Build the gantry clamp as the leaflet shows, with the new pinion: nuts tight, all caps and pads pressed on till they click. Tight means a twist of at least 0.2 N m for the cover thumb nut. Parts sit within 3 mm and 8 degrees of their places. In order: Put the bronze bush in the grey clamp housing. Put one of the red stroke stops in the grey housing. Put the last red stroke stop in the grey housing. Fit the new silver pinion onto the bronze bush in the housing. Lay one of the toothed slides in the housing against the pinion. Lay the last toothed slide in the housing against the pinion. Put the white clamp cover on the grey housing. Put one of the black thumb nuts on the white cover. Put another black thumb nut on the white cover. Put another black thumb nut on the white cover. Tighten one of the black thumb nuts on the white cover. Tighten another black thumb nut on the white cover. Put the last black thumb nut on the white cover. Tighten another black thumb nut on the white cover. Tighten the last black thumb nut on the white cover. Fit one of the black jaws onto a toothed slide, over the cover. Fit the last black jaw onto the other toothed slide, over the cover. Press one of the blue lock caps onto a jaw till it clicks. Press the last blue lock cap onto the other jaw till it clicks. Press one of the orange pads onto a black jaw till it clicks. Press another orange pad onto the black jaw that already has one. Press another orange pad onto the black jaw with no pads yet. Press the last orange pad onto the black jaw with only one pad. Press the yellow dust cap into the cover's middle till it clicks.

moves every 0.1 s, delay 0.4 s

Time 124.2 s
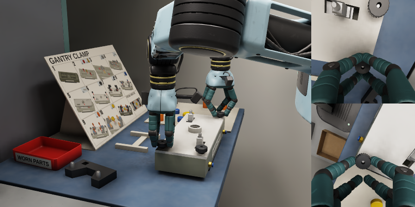C515 R551571495501600500401501486022t519481631i519519631m481508628r481492628e598510555 L504571430500600500486500401000t519505630i519493631m481494631r481505631e516499357

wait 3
R502499500501512501500t500517493i500475489m500488494r500512494 L501500500500512500500t500489495i500519490m500518490r500483491
R504499500501526501500t500525487i500463478m500477484r500523484 L501500500500527500500t500483491i500527483m500527483r500474484
R507499500501545501500t499528485i500460475m500474481r500526481 L501499500500546500500t500482489i500530481m500529481r500472481
R508499499500558501500t499529485i500459474m500473481r500527481 L501499500500560500500t500481488i500531478m500529479r500471480
R509499497500567501500e503498501 L501499500500568500500t499480487i500533475m500531476r500469476
R509499496500571501500 L501499500500572500500t499478485i500536471m500534472r500466472e499503501
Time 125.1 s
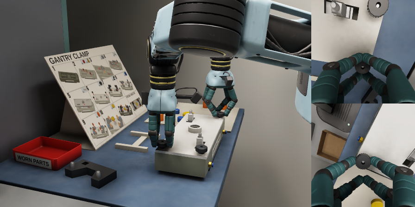C515 R551571495501600500401501487021t519482631i519519631m481506627r481494627e598510555 L504571430500600500485500401000t519505630i519493631m481494631r481505631e516499357

R508499494500572500500 L501499500500573500500t499477484i500538469m500535471r500465470
R506499492499572500500 L501499500500574501500
R504499491499572500500 L501499500500573501500i500538468
R503499491500573501500 L502499500500573501500e500501499
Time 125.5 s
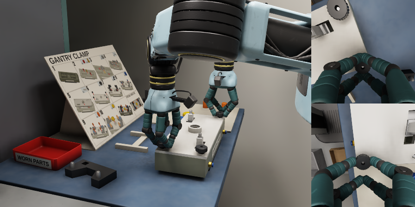C515 R553571494500600501412499548019t518483630i519518631m481505626r481495626e599510555 L504571431500600500428500431000t519502629i519495631m481497630r481503630e516501357

R500499491500573501500 L501499499500573500500
R498499491500572501500e488498494 L501499499500574500500
R496499492500572500500e488497495 L501499499500574500500
R495499492500572500500e488497495 L501499499500574500500
